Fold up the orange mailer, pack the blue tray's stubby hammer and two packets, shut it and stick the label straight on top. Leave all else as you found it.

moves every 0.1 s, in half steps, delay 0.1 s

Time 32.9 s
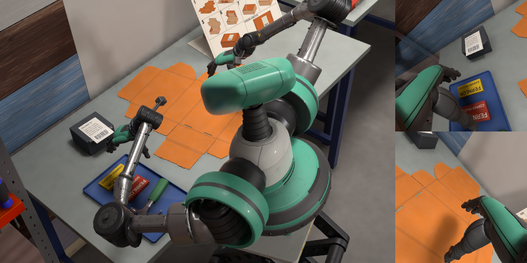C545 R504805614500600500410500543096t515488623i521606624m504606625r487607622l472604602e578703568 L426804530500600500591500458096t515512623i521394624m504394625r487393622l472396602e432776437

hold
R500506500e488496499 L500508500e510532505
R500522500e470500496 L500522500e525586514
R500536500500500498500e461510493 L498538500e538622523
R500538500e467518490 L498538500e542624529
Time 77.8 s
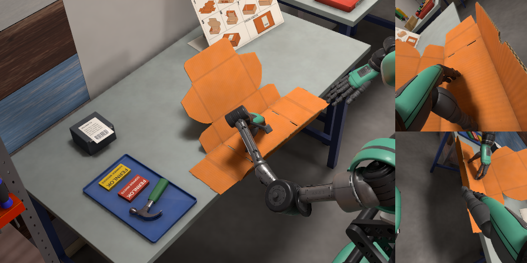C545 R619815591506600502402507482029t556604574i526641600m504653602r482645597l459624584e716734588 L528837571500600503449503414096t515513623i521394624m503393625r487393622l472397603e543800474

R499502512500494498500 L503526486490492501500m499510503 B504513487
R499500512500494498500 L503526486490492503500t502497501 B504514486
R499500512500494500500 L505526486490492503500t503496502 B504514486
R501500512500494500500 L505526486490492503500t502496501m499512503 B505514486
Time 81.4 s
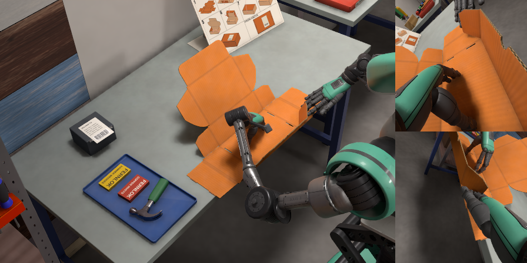C545 R599837604500600500403500474028t556604574i526641600m505652603r482645597l459624584e699779587 L528837572499600503450502414096t514509623i521394624m504388625r487393622l472397603e529803470

R443474518511466481500 Lm500502500
R439482514511466481500 Lm500503500
R434490509511466483500m499502498 Lt503498500m500504500
R434496505511466483500 Lt503498500m501505501
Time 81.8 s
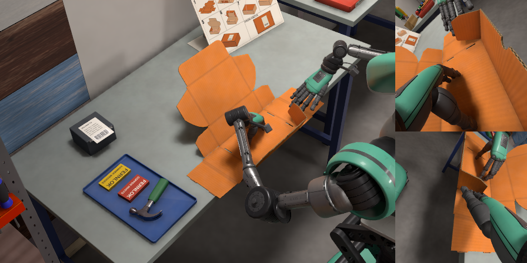C545 R587832608513599508414515451028t556604574i526641600m504652603r482645597l459624584e678789592 L528837572499600503450502414096t514510623i521394624m504388624r487393622l472397603e529803470

R438498500511468485500 Lm501505501
R453496493511474487500m500503498 Lt503497501m501506502
R469494486509480489500 Lt503496501m500507502
R477494482509484491500 Lm500508502
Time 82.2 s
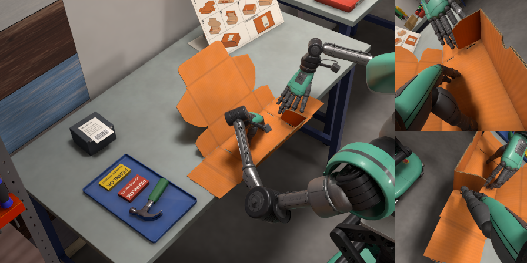C545 R575831608521596519430528435029t556604574i526641600m503653602r482645597l459624584e658789594 L528837572499600503449502414096t515511622i521394624m504389624r487393622l472397603e529803470

R478496476509484491500 Lm500508502
R479502455513482489500i501502498m501500499 Lm500509502
R486504449513484489500i501502497m501499501 Lt502495501
R502500494502498500500i501502497 Lm500510502
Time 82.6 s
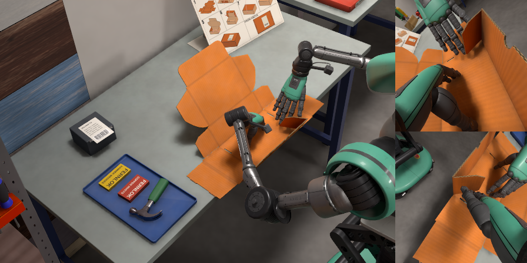C545 R571830603525592529441538429029t556604574i526641600m504655600r482645597l459624584e651788594 L528837572500600503449503414096t516512622i521394624m504390624r487393622l472397603e529803470

R517494545487516511500i501502496 Lm500511502
R534500558479528518500m500499501
R547506539481532517500i501504495e577502504 Lm500511502
R555504516485534515500i500503496 Lt501495501
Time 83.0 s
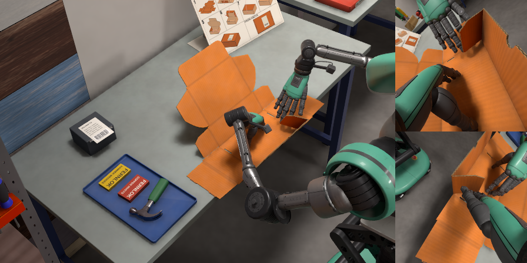C545 R574830606522595522434531432029t556604574i526641600m504654602r482645597l459624584e656789594 L528837572500600504449503414096t516512622i521394624m504392625r487393622l472397603e529803470

R562502503489534515500 Lm499511502
R568502499491536515500i500503496
R567502507493534511500
R549506537494526506500i501503496 Lm500511502
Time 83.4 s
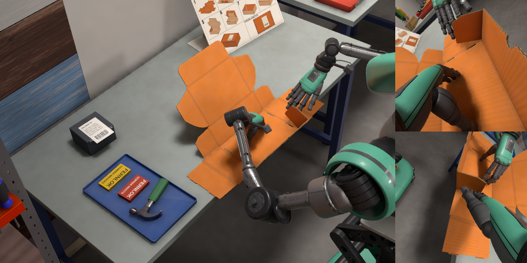C545 R587830607514598510416517449029t556604574i526641600m504653602r482645597l459624584e677788593 L528837572500600504449503414096t516512622i521394624m504393625r487393622l472397603e529803470

R523512569496520502500
R493516591498514498500
R469516600500508498500
R457516603500508500500
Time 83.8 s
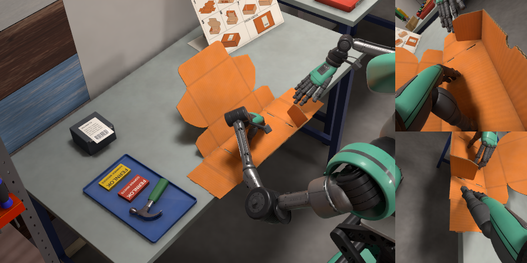C545 R593832619513599505408513463029t556604574i527642599m504653602r482645597l459624584e682787592 L528837572500600504449503414096t515512622i521394624m504393625r487393622l472397603e529803470

R451520602502508500500
R443526594502508500500 Lt501495501
R432530579502508500500
R425528544502506498500 Lm500510502
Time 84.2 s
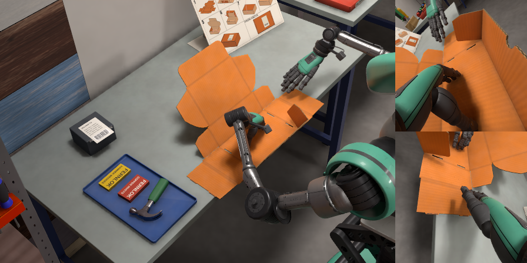C545 R584836640513599503406513469029t556604574i527642599m504653602r482645597l459624584e661788595 L528837572500600504449504414096t515512622i521394624m504394625r487393622l472397603e529803470

R430520507504500498500
R462500473504492500500 Lt500495501
R494482450502484500500
R515468437500478500500e563510507
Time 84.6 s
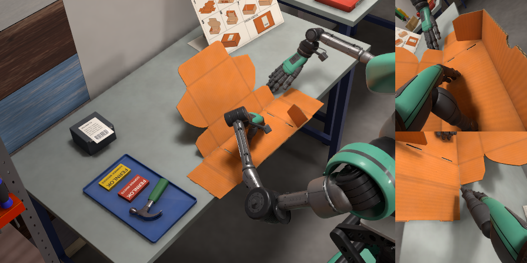C545 R572839643514599504406514470029t556604574i527642599m504653602r482645597l459624584e645786594 L528837572500600504449504414096t516512622i521394624m504393625r487393622l472397603e529803470

R517462431500476500500e561504506
R506464423500478500500
R490472419500482498500
R468480422503492490500i500501498m503502498 Lm500509502
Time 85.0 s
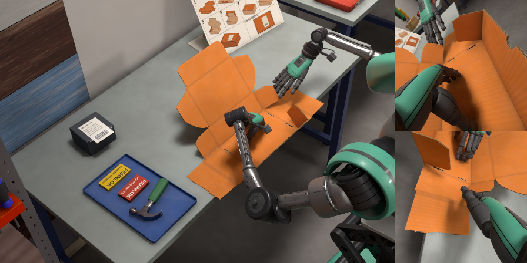C545 R575832629512599507411514456028t556604574i527642599m502652603r482645597l459624584e657788595 L528837572500600504449504414096t515513622i521394624m504395625r487393622l472397603e529803470

R451488429507502483500i499502497
R445502430509514481500 Lm501508502
R447514432509526479500m504505495
R446516442508530477500i497500499 Lt499495501m502506502
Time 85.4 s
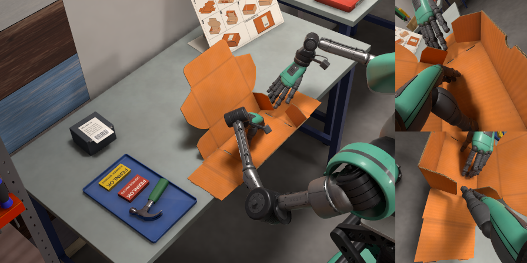C545 R567829614521597510413523457028t556604574i529642598m503652604r482645597l459624584e654789594 L527837572500600505450504414096t516512622i521394624m502397626r487393622l472397603e529803470

R451510461507526481500i499500500m502502497 Lm503505502
R490502495502504496500m501500500 Lt498494501m503504502
R528494530495482512500i501500500m500500499r500500499
R544488557491472521500m498496504r500500499 Lm503504501
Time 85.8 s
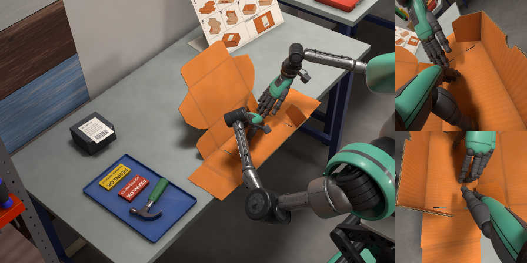C545 R560831605533594510411535471028t556604574i526640601m506654602r483645598l460624584e645789592 L527837572500600505450504413096t517512622i521394624m503396626r487393622l472397603e529803469

R541486571491472519500m498501498 Lt497495501
R544494577489480517500m498502497 Lm502504501
R551500572489490517500m499504495e543492509 Lm502503500
R558500554495504512500e557494508
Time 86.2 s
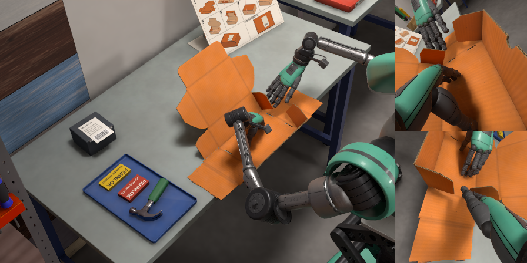C545 R569828618518598509414520453026t556604574i526639602m505650606r483645597l459624584e654788594 L528837572500600505450504413096t516511622i521394624m504395626r487393622l472397603e529803470

R562500530497512508500m500503496e570498501
R572514497495516512500 Lt497496501m501502501
R584528470491518519500
R589538457489518521500
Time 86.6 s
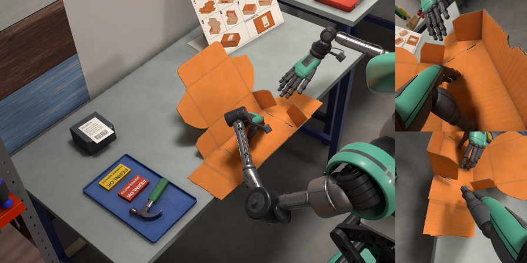C545 R582829625508600505410509458026t556604574i526639602m504650606r483645597l459624584e670788594 L528837572500600504450503413096t516511622i521394624m505395625r487393622l472397603e529803470

R589538455490516523500 Lt496496501
R589538455490514523500 Lm501501501
R579532458489514519500e602406471
R546522475493510511500e553430486
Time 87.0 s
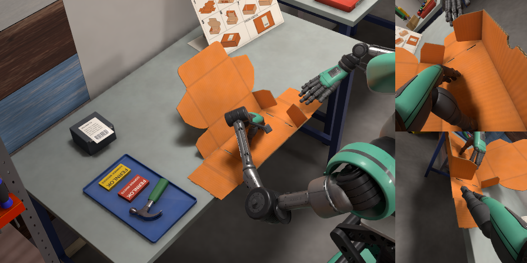C545 R601836615491600499405491469026t556604574i527639602m504650606r483645597l459624584e699782586 L528837572500600504450504413096t516511623i521394624m504395625r487393622l472397603e529803470

R516510493 Lm501500501
hold
hold
Lt497497500m501500501
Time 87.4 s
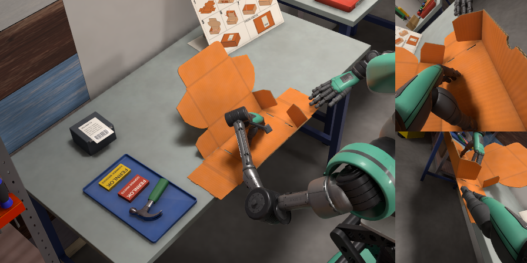C545 R607839612486599496404486474026t556604574i527639602m504650606r483645597l459624584e706772584 L528837572500600504450503413096t515510623i521394624m504395625r487393622l472397603e529804470

hold
hold
Lm501500500
Lt498498500
hold
Lm501500501
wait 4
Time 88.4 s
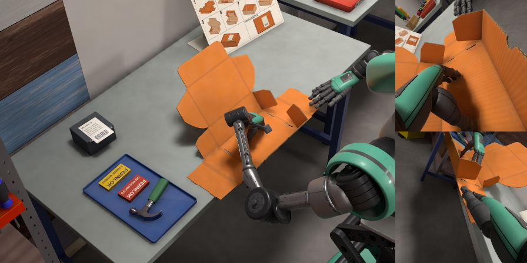C545 R607839612487599496404486474026t556604574i527639602m504650606r483645597l459624584e706772584 L528837571500600504450503413096t515510622i521394624m504394625r487393622l472397603e529803470

hold
Lm501499500
Lt499497500
hold
hold
Lt499498501
Lm500500501
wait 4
Lm500498501
Le498496494
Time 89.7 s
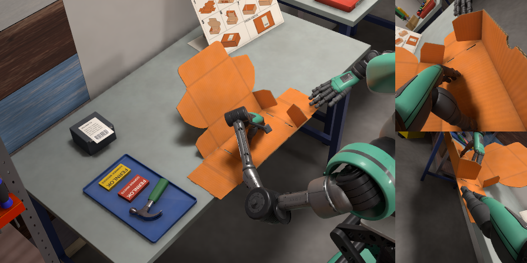C545 R607839612487599496404486474026t556604574i527639602m504650606r483645597l459624584e706772584 L528837572500600504450503413096t515510623i521394624m504394625r487393622l472397603e529803470

Le483482489
Le473470488
Lm501498500e471466490
Lt500498500e473464492
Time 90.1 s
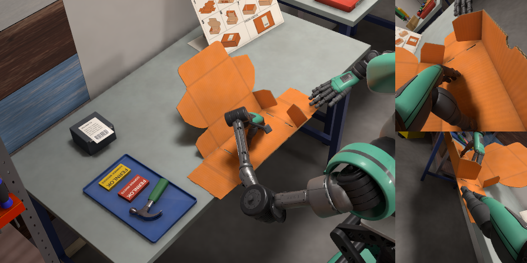C545 R607839612487599496404486474026t556604574i527639602m504650606r483645597l459624584e706773584 L528837572500600504450504414096t515510623i521394624m504394626r487393622l472397603e526799468

Le477464494
Lm500498500
Lm500498500
hold
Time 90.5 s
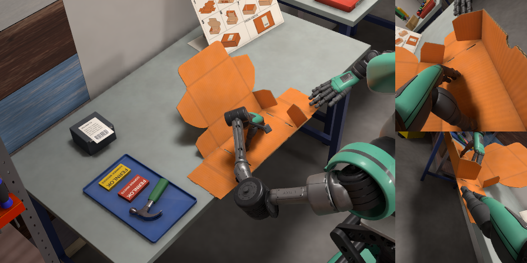C545 R607839612487599496404486474026t556604574i527639602m504650606r483645597l459624584e706772584 L527837572500600504450503413096t515510622i521394624m504393625r487393622l472397603e521792467

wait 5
Lm499499500
Re500510498
Re501524492 Le498502498
Re501536488
Re501546484
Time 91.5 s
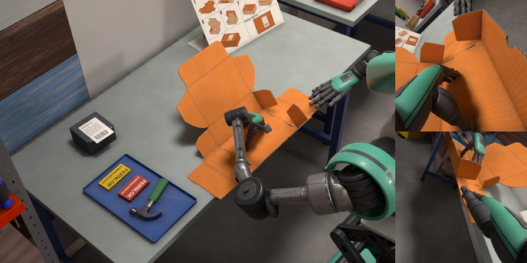C545 R607839612487599496404486474026t556604574i527639602m504650606r483645597l459624584e706775584 L528837572500600503450503414096t515510622i521394624m504393625r487393622l472397603e520791468

Re499554480 Lt500498501
R498502502e494560476
R498500504e490564473
Re486564473
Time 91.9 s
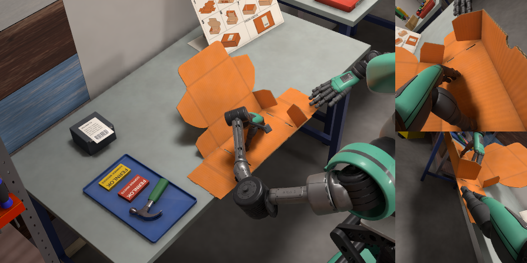C545 R607839612486599496405486474026t556604574i527639602m504650606r483645597l459624584e706786579 L528837572500600503450503414096t515510623i521394624m504394625r487393622l472397603e520791467

Lt501498500
hold
R498500502
hold
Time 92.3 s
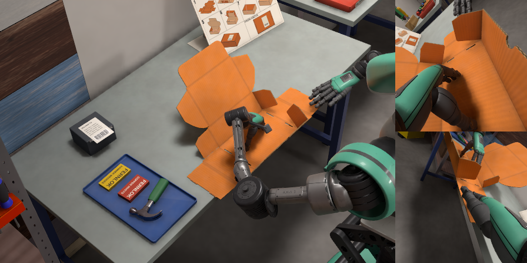C545 R607839612486599496405486474026t556604574i527639602m504650606r483645597l459624584e704794576 L528837572500600503450503414096t515510622i521394624m504393625r487393622l472397603e520791467

hold
R519524479497506512500e520538448 L502524498m500500501
R541546455496514522500e543560399 L502526498
R552562446494516527500r500500501 L502528496
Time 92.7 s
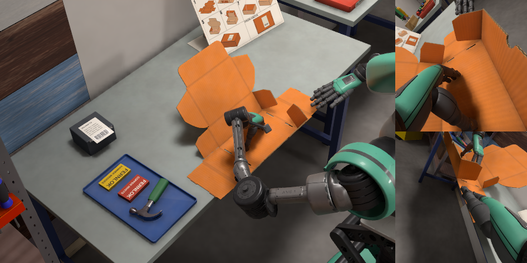C545 R609842608481598495405480477026t556604574i527639602m504650606r483645597l459624584e705796573 L527837572500600503450503414096t516510622i521394624m505393625r487393622l472397603e520791468

R545568453494516529500 L502532494
R522584468494510529500 Lm499500501
R495598486494504527500
R469576508495500518500
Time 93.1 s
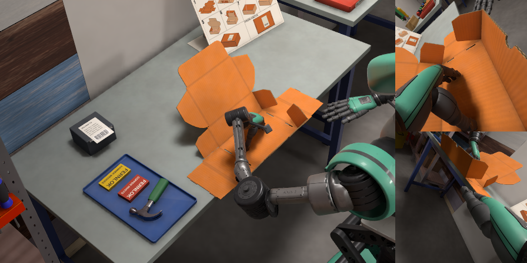C545 R616857600460591494410460486026t556604574i527639602m504650606r483645598l459624584e711808549 L528837572499600504450503414096t515510622i521394624m504393625r487393622l472397603e520791468

R452536528499500510500
R447508540500500504500 Lm500499501
R447502542498500504500
R460478535498496502500
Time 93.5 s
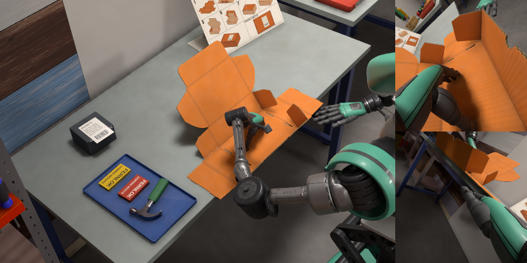C545 R607864605453588493413452487026t556604574i527639602m504650606r483645598l459624584e701816550 L528837572500600504450503414096t515510622i521394624m504394625r487393622l472397603e520791468

R480446524500490500500
R487430521502480498500r500501499
R484432525502470498500 Lt501498501m500499500
R474438532500464498500r499501498 Lt502498501
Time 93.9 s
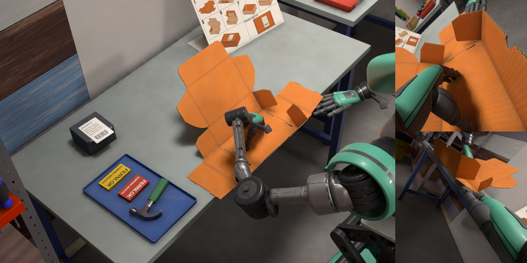C545 R602853610454588488415452478026t556604574i527639602m504650607r483645597l459624584e696815559 L528837572500600504450503414096t515510622i521394624m504393625r487393622l472397603e520791468

R464442535500464498500m500504495r500499500
R454444529500464498500
R447442522498464500500m499505493
R439442514498466500500m499506492
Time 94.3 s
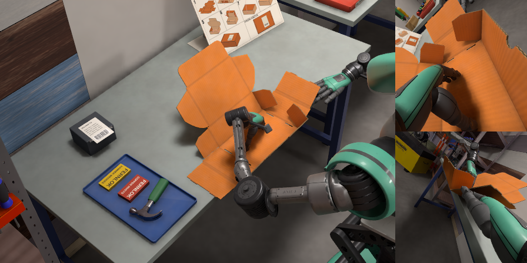C545 R595841616460589477423453456025t556604574i527639602m505648608r482644597l459624584e684810575 L528837572499600504450503414096t515511622i521394624m504394625r487393622l472397603e520791468

R434446509500468500500m499506491e416464554
R429460493500474500500m499506491e427470537
R428476475500482500500m499506491 Lm500498501
R427490459500486500500m499506491
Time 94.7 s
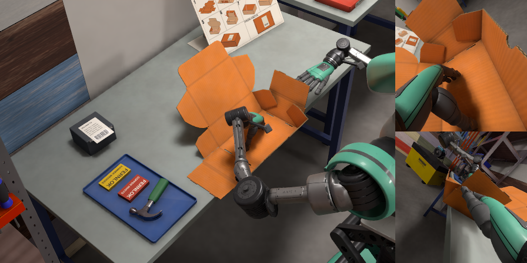C545 R582831615466588468435453441027t556604574i527639602m504651605r483644597l459624584e667803585 L528837572499600504450503414096t515511623i521394624m504394625r487393622l472397603e520791468

R429494457500488500500m499505491
R473494486502498498500m499506490
R538492527504510496500m500505490
R580498556508516493500m500501495
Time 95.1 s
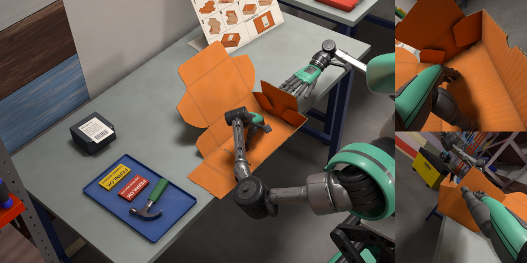C545 R574829610468589467437454437029t556604574i527639602m504657596r483644597l459624584e658803585 L527837572500600504450503414096t516510623i521394624m504394625r487393622l472397603e520791468

R587506566509516491500m500500498
R577506567509516487500m500499501 L500526494498502498500
R571498565509516485500m501499504 L495518492496506498500
R560470558511512485500m501497507 L487490487494512498500
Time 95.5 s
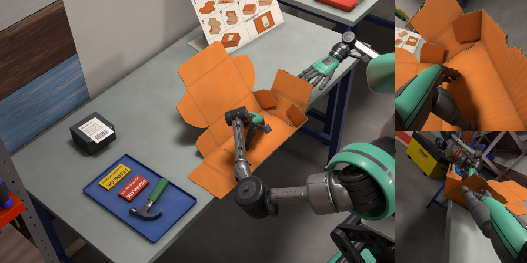C545 R591829623471593477427463442029t556604574i527639602m504657594r483644597l459624584e670801587 L527837572499600504449503414096t516509623i521394624m504393625r487393622l472397603e520791468

R547436545511508485500m501497507e530456522 L481454481494520500500
R522416522511504485500 L479424483496520500500t499502500
R496418496511502483500m500498502 L485416487496516500500t498504500m500502500
R464428471513496483500 L491420493496510500500
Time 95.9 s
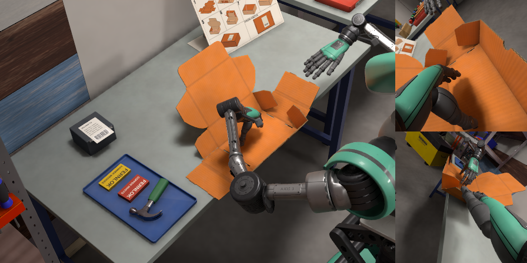C545 R599816631480597486421475444028t556604574i527639602m505654601r483644597l459624584e676793591 L524827568499600500439500421096t517509623i521394624m504392626r487393622l472397603e519787469

R438438452513494483500 L496426496
R424452443511492485500 L493438490500498500500
R418464442509492487500 L488448477500492500500
R412482444507490491500 L481462453500486500500e482484449
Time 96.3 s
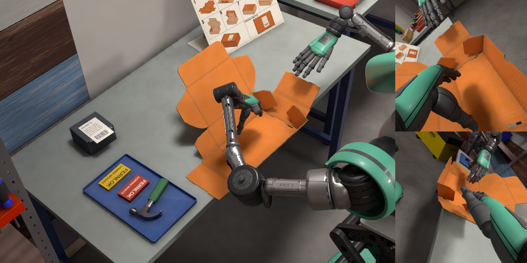C545 R587804621492599493421490439027t556604574i527639602m505653601r483644597l459624584e669789594 L522812566499600499437499422096t515512623i521394624m504394626r487393622l472397603e517781470

R408500449506490496500 L473476432500480498500e480488423
R404514451504492498500 L468490418500476498500
R402520451502492498500 L468496414502474498500
R410520454502492500500 L473498410500474500500
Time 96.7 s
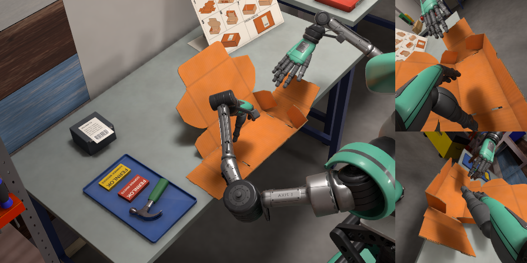C545 R567805611497600497425496434027t556604574i527639602m505653601r483644597l459624584e653789594 L516807552499600499450499414096t515512623i521394624m504394626r487393622l472397603e513779455

R423518455502494500500 L485500405498476500500
R439518454502496500500 L503504402498478500500
R453516455504496500500 L517510399496480500500
R461516457504496498500 L525512396496482500500
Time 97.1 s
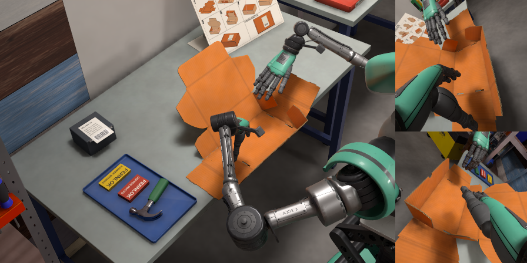C545 R552809601499600498428497431027t556604574i527639602m505653601r483644597l459624584e640789591 L514808532499600499466499406096t515512623i521394624m504394626r487393622l472397603e514776432

R463514457 L529512396494482500500
R463514457502498500500 L528514394494482500500
R463514457502496498500 L528514394494482500500
R463514457502496498500 L526514394496482500500
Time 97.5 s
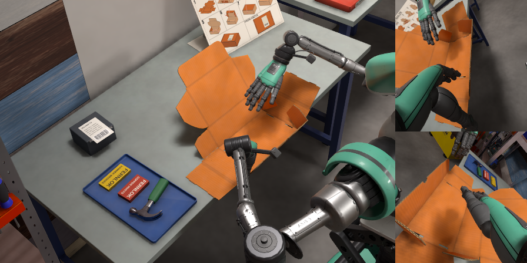C545 R544812592500600500430500429027t556604574i527639602m505653601r483644597l459624584e633790588 L520811509499600496479496402096t515512623i521394624m504394626r487393622l472397603e523764408

R463514457502496500500 L527514396496482500500e589402423
R474510470502498500500 L519510424496486498500
R489504487 L508502467
hold
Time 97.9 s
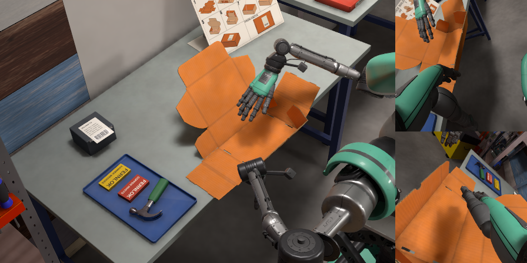C545 R537814585501600501431502427027t556604574i527639602m505653601r483644597l459624584e627790584 L525813491499600494490494401096t515512623i521394624m504394626r487393622l472397603e539745392

L498500502498500500500
hold
hold
hold
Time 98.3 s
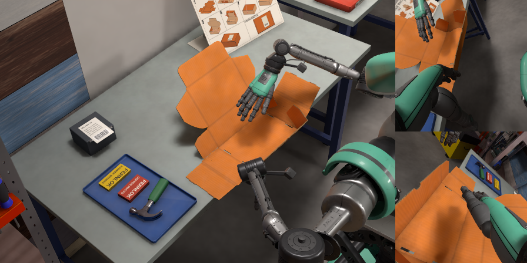C545 R537815585501600501431502427027t556604574i527639602m505653601r483644597l459624584e627790584 L525813491500600493490493401096t515512623i521394624m504394626r487393622l472397603e540745392

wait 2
R502500500
hold
R502498498
hold
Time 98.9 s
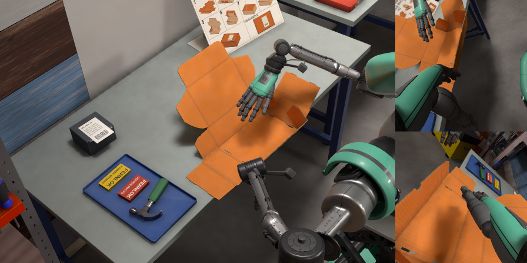C545 R537815585501600501431502427027t556604574i527639602m505653601r483644597l459624584e627790584 L525813491500600493490493401096t515512623i521394624m504394626r487393622l472397603e540745392

hold
Rt501500501i500504495
Rt514488507i499498501m500497504r500500501
Rt523461524i497486512m500484514r501493508l501498503
Rt509432541i496476518m499474518r503482515l505493509
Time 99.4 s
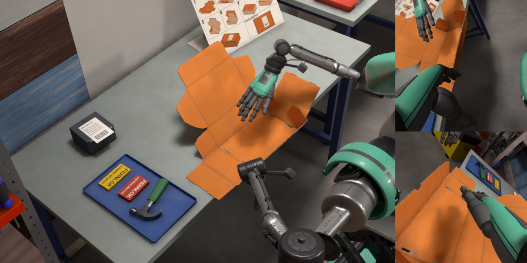C545 R537814585501600501431502427029t558602576i526639602m505653602r483645597l459624584e627790584 L525813491500600493490493401096t515512623i521394624m504394626r487393622l472397603e540745392

Rt472412544i496475516m499466517r504477517l509486514
Rt441417528i497480510m499472511r504476515l510485514
Rt447447510m500480506r502483509l507490508
Rt469473498m500489502r501485506
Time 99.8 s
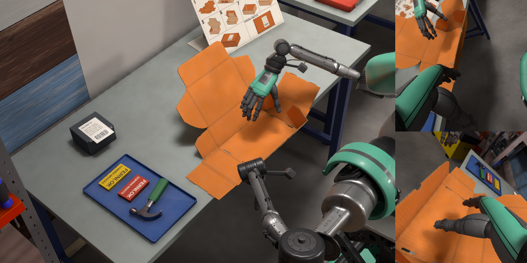C545 R537814585501600501431502427085t548514625i521611622m504618623r486622615l468612597e627790584 L525813491500600493490493401096t515512623i521394624m504394626r487393622l472397603e540745392

Rt488491497l502496503
Rm500498500
Lt514491502i501494498m500498499
Lt545464498i502482491m500488497r500493497l499497498
